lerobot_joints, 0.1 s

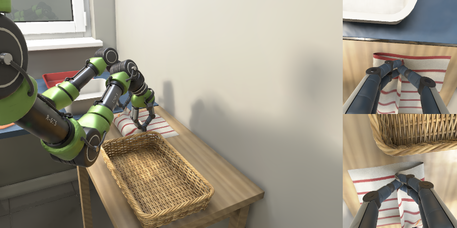R joints -36 34 79 -29 -85 -136, 614 100 862, 0 0 -100, -98 22 0, 0, tips 0 -6 145, 12 3 147, -12 4 147. L joints 12 27 90 16 -81 158, 664 318 858, -1 0 -100, 98 -22 -1, 0, tips 0 4 146, 12 -5 147, -12 -6 147. Torso joints 537. Base. Camera 42 -697 1389, 60 67 -43, 76 -65 5
{"right_j1.pos": -36.0, "right_j2.pos": 34.0, "right_j3.pos": 78.9, "right_j4.pos": -28.9, "right_j5.pos": -84.7, "right_j6.pos": -136.0, "right_grip.pos": 0, "right_thumb_x.pos": 0.0, "right_thumb_y.pos": -5.7, "right_thumb_z.pos": 145.1, "right_index_x.pos": 11.5, "right_index_y.pos": 3.5, "right_index_z.pos": 146.6, "right_middle_x.pos": -11.5, "right_middle_y.pos": 4.3, "right_middle_z.pos": 147.0, "left_j1.pos": 12.2, "left_j2.pos": 27.0, "left_j3.pos": 90.1, "left_j4.pos": 15.7, "left_j5.pos": -80.7, "left_j6.pos": 157.7, "left_grip.pos": 0, "left_thumb_x.pos": 0.0, "left_thumb_y.pos": 4.5, "left_thumb_z.pos": 145.6, "left_index_x.pos": 11.5, "left_index_y.pos": -4.7, "left_index_z.pos": 147.3, "left_middle_x.pos": -11.5, "left_middle_y.pos": -5.7, "left_middle_z.pos": 147.2, "t1.pos": 537.0, "forward.pos": 0.0, "left.pos": 0.0, "turn_left.pos": 0.0}

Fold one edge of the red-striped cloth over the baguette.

{"right_j1.pos": -35.7, "right_j2.pos": 33.8, "right_j3.pos": 77.7, "right_j4.pos": -29.0, "right_j5.pos": -83.0, "right_j6.pos": -135.4, "right_grip.pos": 0, "right_thumb_x.pos": 0.0, "right_thumb_y.pos": 22.6, "right_thumb_z.pos": 127.2, "right_index_x.pos": 11.5, "right_index_y.pos": -17.9, "right_index_z.pos": 133.9, "right_middle_x.pos": -11.5, "right_middle_y.pos": -18.1, "right_middle_z.pos": 133.9, "left_j1.pos": 12.0, "left_j2.pos": 26.8, "left_j3.pos": 88.7, "left_j4.pos": 15.7, "left_j5.pos": -78.7, "left_j6.pos": 157.3, "left_grip.pos": 0, "left_thumb_x.pos": 0.0, "left_thumb_y.pos": -24.2, "left_thumb_z.pos": 127.0, "left_index_x.pos": 11.5, "left_index_y.pos": 18.0, "left_index_z.pos": 133.9, "left_middle_x.pos": -11.5, "left_middle_y.pos": 17.4, "left_middle_z.pos": 133.8, "t1.pos": 537.0, "forward.pos": 0.0, "left.pos": 0.0, "turn_left.pos": 0.0}
